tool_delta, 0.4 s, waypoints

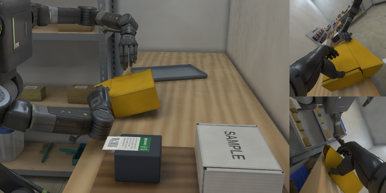R -140 431 1180, 26 44 86, -48 -71 51, 61, tips 15 9 125, 21 83 125, 4 85 125, -13 86 121, -27 88 109. L -81 342 1409, 2 94 -35, -1 35 94, 61, tips 15 -9 125, 21 -85 125, 4 -85 125, -12 -86 122, -28 -88 109. Base. Camera 1302, 0 32 95, 100 -1 0

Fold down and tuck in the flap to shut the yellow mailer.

R501498499500500500499t500500500i500498500m500500500r500500500l500500500 L436481524459502497499t500499500i500500500m500501500r500500500l500501500 B500500500
